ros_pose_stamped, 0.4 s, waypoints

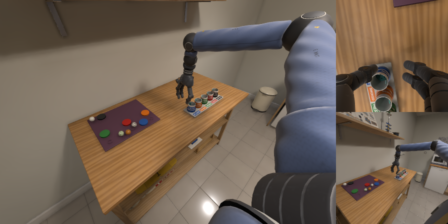R 778 -451 115, -2 9 -100, 100 9 -1, 57, tips 0 -44 177, 15 35 178, -15 36 178. Base. Head -24 40. Camera 134 -42 626, 70 -31 -64, -41 -91 0
pose: {position: {x: 0.7782, y: -0.4506, z: 0.1154}, orientation: {x: -0.675, y: -0.736, z: -0.028, w: 0.037}}
gripper: {position: 0.0566}
thumb: {thumb_x: 0.0000, thumb_y: -0.0437, thumb_z: 0.1768}
index: {index_x: 0.0152, index_y: 0.0352, index_z: 0.1780}
middle: {middle_x: -0.0152, middle_y: 0.0356, middle_z: 0.1782}
base: {forward: 0.0000, left: 0.0000, turn_left: 0.000}
head: {pan: -0.422, tilt: 0.695}

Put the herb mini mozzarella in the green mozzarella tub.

pose: {position: {x: 0.7655, y: -0.3519, z: 0.1101}, orientation: {x: -0.656, y: -0.751, z: -0.043, w: 0.055}}
gripper: {position: 0.0440}
thumb: {thumb_x: 0.0000, thumb_y: -0.0340, thumb_z: 0.1756}
index: {index_x: 0.0152, index_y: 0.0306, index_z: 0.1768}
middle: {middle_x: -0.0152, middle_y: 0.0307, middle_z: 0.1770}
